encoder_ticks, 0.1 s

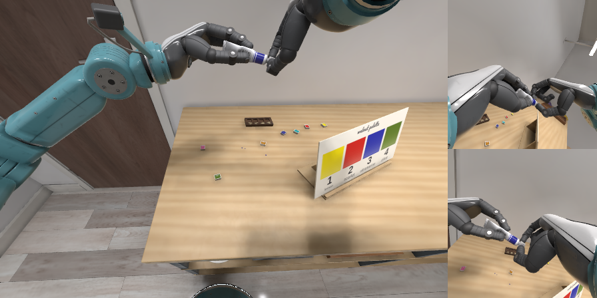R joints 131 33 -73 121 -111 97 -76, 519 -64 1105, 32 30 -90, 94 -23 25, 1, tips 17 35 106, 19 57 109, 6 45 63. L joints 88 42 -55 115 81 -23 77, 526 -14 1123, -21 -97 -14, -93 24 -28, 3, tips 16 -36 124, 24 -54 125, 7 -53 125. Torso joints 150. Base. Head 3 47. Camera 221 4 1200, 68 3 -73, 5 -100 0
3543,2419,1222,3424,783,3150,1181,1,17,35,106,19,57,109,6,45,63,3053,2524,1421,3361,2973,1789,2928,3,16,-36,124,24,-54,125,7,-53,125,150,0,0,2048,2081,2583

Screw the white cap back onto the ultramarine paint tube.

3541,2419,1221,3423,781,3149,1181,0,20,51,96,21,41,98,6,45,63,2992,2499,1452,3328,3166,1855,2572,0,16,-38,124,23,-52,125,7,-53,125,151,0,0,2048,2081,2583
